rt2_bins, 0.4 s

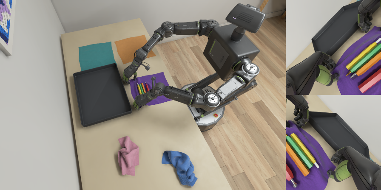R 690 -110 795, -1 1 -100, 97 26 0, 31, tips 15 24 124, 21 70 126, 4 71 125, -12 70 122, -28 72 109. L 687 102 794, 2 -1 -100, -98 22 -2, 22, tips 15 -30 123, 21 -66 125, 4 -69 125, -13 -66 122, -28 -68 109. Base. Camera 861 637 1835, -17 -49 -85, -95 32 0

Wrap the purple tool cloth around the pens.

0 128 128 128 128 128 128 171 128 131 128 128 124 127 128 128 128 128 124 128 128 124 128 128 128 128 128 128 128 175 128 126 128 128 129 128 128 128 128 128 131 128 128 131 128 128 128 128
